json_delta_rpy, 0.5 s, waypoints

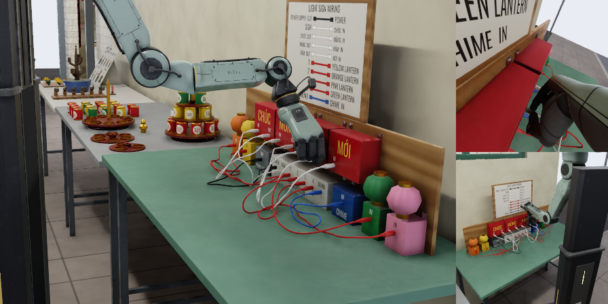R 686 38 129, 16 25 -96, 36 -92 -18, 0, tips 19 46 128, 24 67 132, 8 54 75, -14 52 67. Base. Camera 431 -1599 546, 2 97 -23, 100 -1 2

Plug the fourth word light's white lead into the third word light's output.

{"arm": {"position": {"x": 4.2, "y": 2.7, "z": 2.2}, "rotation": {"roll": 0.0, "pitch": -1.2, "yaw": 0.1}, "thumb": {"thumb_x": 3.9, "thumb_y": 15.0, "thumb_z": -8.0}, "index": {"index_x": 3.0, "index_y": -16.0, "index_z": -10.9}, "middle": {"middle_x": 0.0, "middle_y": 0.6, "middle_z": -0.7}, "ring": {"ring_x": 0.0, "ring_y": 0.0, "ring_z": -0.1}}, "base": {"forward": -0.5, "left": 0.0, "turn_left": 0.0}}
